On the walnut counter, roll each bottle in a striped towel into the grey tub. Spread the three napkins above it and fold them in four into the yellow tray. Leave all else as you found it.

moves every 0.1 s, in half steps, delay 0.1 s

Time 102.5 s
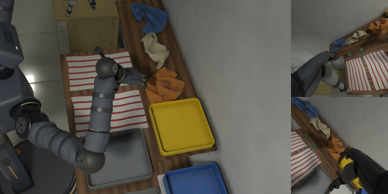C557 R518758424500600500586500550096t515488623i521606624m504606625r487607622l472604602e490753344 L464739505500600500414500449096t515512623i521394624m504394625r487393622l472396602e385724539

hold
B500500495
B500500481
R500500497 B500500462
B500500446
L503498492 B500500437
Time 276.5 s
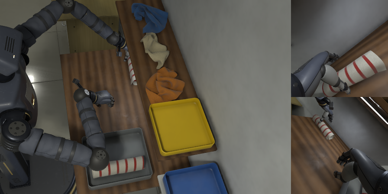C557 R492853460508600505583491555026t515526624i521567625m504567625r488568622l473570609e494809366 L533869551516599503403516482096t516513623i521394624m504394625r488393622l472395602e438776552

L503534500498500509500e514522491
L503540500498500506500
L503540500499500504500
L500538500499500504500e510528493
L500532500e503532500
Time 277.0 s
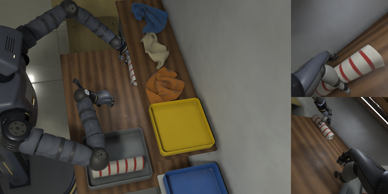C557 R492853460508600505583491555026t515526624i521567625m504567625r488568622l473570609e494809366 L533878551511599502402511481096t515513623i521394624m504394625r488393622l472395602e442782550

L502526501e498532503
L502520501e497524500
L502512501e498522503
L500506500
L498504499
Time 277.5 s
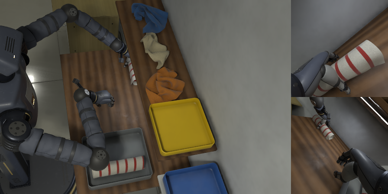C557 R492853460508600505583491555026t515526624i521567625m504567625r488568622l473570609e494809366 L533884551510599502402510481096t515513623i521394624m504394625r488393622l472395602e441789550

hold
hold
Lt500496501i500504501m500504500r500504500l500503502
Lt500491502m500502500
Lt500497501m500503500l500502501
hold
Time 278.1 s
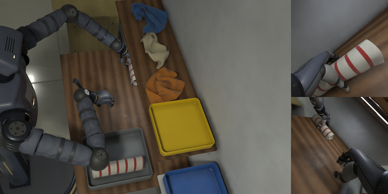C557 R492853460508600505583491555026t515526624i521567625m504567625r488568622l473570609e494809366 L533884551510599502402510481095t516507624i521398625m504396625r488397622l472398604e441789551

Lt499498500i500504500m500504500r500504500l500502501
Lt500496501i500504501m500501500l500501501
Lt500485503i499509502m500504501
Lt500498500i500502500m500501500
Lt500490501i500506501m500504500
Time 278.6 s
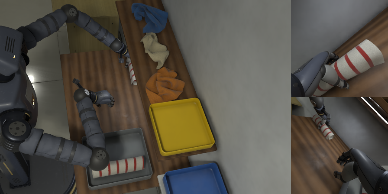C557 R492853460508600505583491555026t515526624i521567625m504567625r488568622l473570609e494809366 L533884551510599502402510481080t515498627i521406627m504401626r488401622l472401605e441789551

Lt500483501i500509501m500505500
Lt500503498i500500499m500504500r500504500l500502501
hold
Lt500513498i500494499r500505500l500503502
Lt500490500i500506500m500506499r500507500l500507503
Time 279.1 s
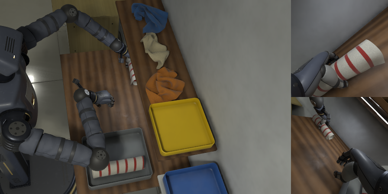C557 R492853460508600505583491555026t515526624i521567625m504567625r488568622l473570609e494809366 L533884551510599502402510481079t515500625i521406626m504405626r488405622l472403606e441789551

Lt500497500i500504500m500504500r500504500l500502501
Lt500499499m500503500l500501501
Lt500501499i500500499m500502500r500505500l500505501
Lt500492500i500504500m500504500
Lt500497500i500503500r500502500l500502501
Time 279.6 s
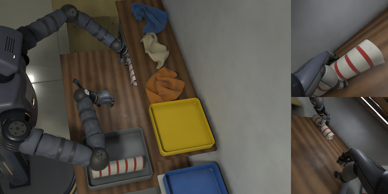C557 R492853460508600505583491555026t515526624i521567625m504567625r488568622l473570609e494809366 L533884551510599502402510481067t515493625i521412625m504411625r488413622l472412609e441789551

Lt500496500i500503500r500504500l500503500
Lt500488499i500508500m500504500r500505500l500505500
Lt501474496i500514499m500508499
Lt502462491i499521497m500511498r500505500l500502500
Lt502462491i499522497m500511498r500506500l500503500
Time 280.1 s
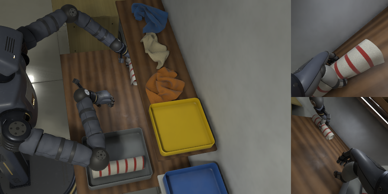C557 R492853460508600505583491555026t515526624i521567625m504567625r488568622l473570609e494809366 L533884551510599502402510481060t516489624i521415625m504415625r488415622l472416609e441789551

Lt502462490m500512498r500505500
L500496500t502461490i500523497m501513498l500504500
Li500524497r500505499
Lt501460490m501514498l500504500
Lt501459489r500505500
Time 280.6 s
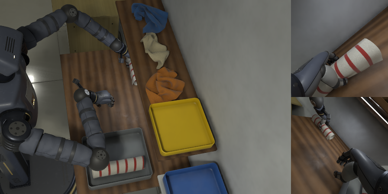C557 R492853460508600505583491555026t515526624i521567625m504567625r488568622l473570609e494809366 L533884551510599502402510481058t518489625i520416625m504416625r487416621l472419609e441789550

Li500524497
Lr501505500l500503500
L498496499
L498494499i500524496
hold
hold
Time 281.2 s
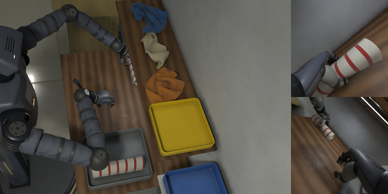C557 R492853460508600505583491555026t515526624i521567625m504567625r488568622l473570609e494809366 L533883551510599502402510481058t518490625i520416625m504417625r488417622l472420609e441789551

Lm500513498
hold
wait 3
R501498496 L498496499
R502498491 L498492499e491500506
R505496484 L498486499e491502508
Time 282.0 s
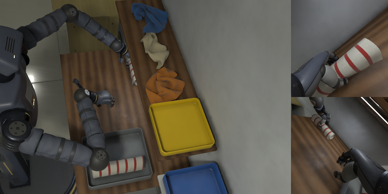C557 R493853459508600505583491555026t515526624i521567625m504567625r488568622l473570609e493808365 L533883551510599502402510481058t518490625i520416625m504417625r488417622l472420609e441789551

R505494476 L497484498e488498509
R509490467 L496476495e487492510
R513486462 L496470495e483488513
R516486452500502500500 L492468491500502500500e482488514
R519482444500504500500 L488468486499504502500e474494518
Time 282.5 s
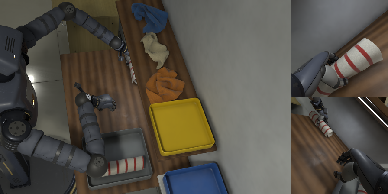C557 R496850450508600505583491555026t515526624i521567625m504567625r488568622l473570609e492806355 L532878550510599502402510482058t518490625i520416625m504417625r488417622l472420609e437788554

R521476438500506500500 L484466478498506499500e469498522
R521476434500506500500 L477470471500508500500
R525470429500508500500 L476468462500512500500
R526466425499510502500e468470429 L470470456500514500500r500505499
R527464423499512502500e465464429 L466472448500516500500
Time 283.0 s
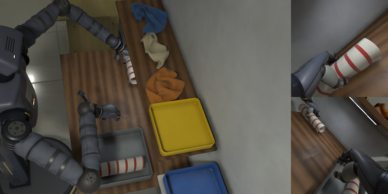C557 R502843432508600505587491549026t515526624i521567625m504567625r488568622l473570609e485800337 L527870542510599501401510490058t518490625i520416625m504417625r488417622l472420609e430785559

R527462423500512500500e460464433 L466472445500516500500
R525460429500512500500 L468476442499518502500
R524456433500510500500 L473478435499522502500
R524454438498508499500 L476482428499524502500
R522450444498506499500 L481486421500526500500
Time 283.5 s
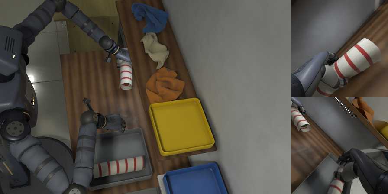C557 R509832414508600504591491540026t515526624i521567625m504567625r488568622l473570609e475792321 L519864526510600499401510508058t518490625i520416625m503417625r487418621l472421609e426782561

R518446451500506500500 L483488415500528500500e518484489
R518442456 L485490412499530502500
R518442459500504500500 L487490411499530502500
R518442459 L488492409500530503500
R515442459499504502500 L486490408500532503500
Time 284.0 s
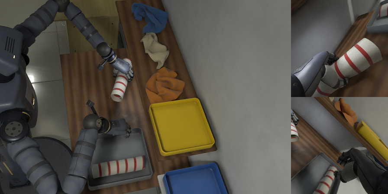C557 R514817402508600504593491537026t515526624i521567625m504567625r488568622l473570609e467786314 L515862502508600497406509534058t518490625i520416625m503417625r487418621l472421609e433778557

R516442457 L488490409500532500500
R516442457500504500500 L488490409500530500500e533496475
R516442457e482480487 L486492408499530502500e538498469
R517442460500504500500 L486492408499532502500
R516444462 L489492410500532503500
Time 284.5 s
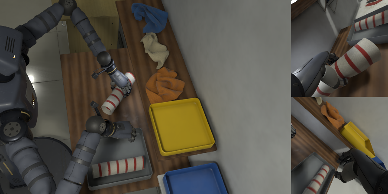C557 R519802391508600503594492534026t515526624i521567625m504567625r488568622l473570609e462782310 L512860478506600495420508560058t518490625i520416625m503417625r487418621l472421609e443776548

R513448465498502499500 L492492410502530501500
R511450468498502499500 L493492408500530500500
R509452474500502500500 L496494408500530500500e547488440
R505454479 L498494409502528501500e545496439
R505458484 L501496408502528501500e542508439
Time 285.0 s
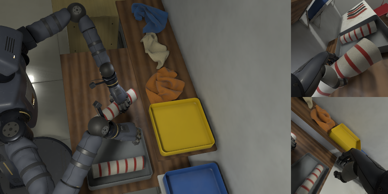C557 R522788383508600503594491532026t515526624i521567625m504567625r488568622l473570609e461779310 L510859453504600495439506579058t518490625i520416625m503417625r487418621l472421609e456773533

R503462485 L501498408500528500500e539528444
R502462487 L502498410500530500500e535538446
R502462487 L502498410502528501500e533540442
R501464488 L503498412502528501500e530540440
R502466487 L502502417500526500500e525540439
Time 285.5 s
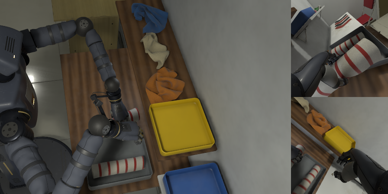C557 R523779379508600503594492532026t515526624i521567625m504567625r488568622l473570609e462776311 L511859429501600496462504592058t518490625i520416625m503417625r487418621l472421609e465782518

R503470490 L502510430500522500500e521536441
R500476493 L501516441500516500500
R501482496 L502518457500512500500
R500490497 L500524470500508500500
L500522483
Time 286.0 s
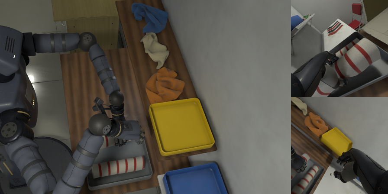C557 R523773377508600503594491532026t515526624i521567625m504567625r488568622l473570609e463774312 L512864415500600496476504597058t518490625i520416625m503417625r487418621l472421609e469791505

L499520492
R499498502 L498514496
L498508499
hold
hold
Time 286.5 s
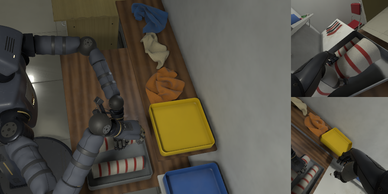C557 R523773377508600503594491532026t515526624i521567625m504567625r488568622l473570609e463774312 L511867413500600496476504597058t518490625i520416625m503417625r487418621l472421609e469794503

hold
hold
hold
L502498501
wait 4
L497502500500502500500
L497506500
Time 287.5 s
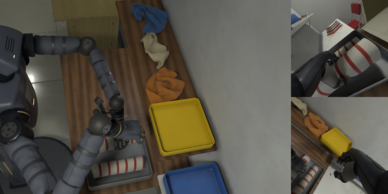C557 R523773377508600503594491532026t515526624i521567625m504567625r488568622l473570609e463774312 L512867413501600496476504597058t518490625i520416625m503417625r487418621l472421609e469794503

L499512502500502500500
L500516500500504500500
L498522499498506499500
L498524499498506499500
L497526500498506499500
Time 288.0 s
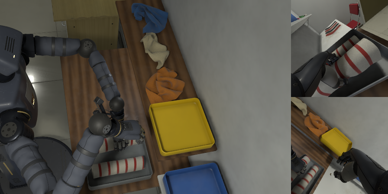C557 R523773377508600503594491532026t515526624i521567625m504567625r488568622l473570609e463774312 L512871413501600496479504598058t518490625i520416625m503417625r487418621l472421609e468798503

L498526499500506500500e498518493
L498524499500506500500
L498520499500506500500
L500512500498504499500
L500506500
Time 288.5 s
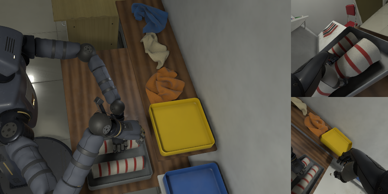C557 R523773377508600503594492532026t515526624i521567625m504567625r488568622l473570609e464775312 L511879413501600495484505599058t518490625i520416625m503417625r487418621l472421609e468804501

L499502502
hold
hold
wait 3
L500498500
L500502500
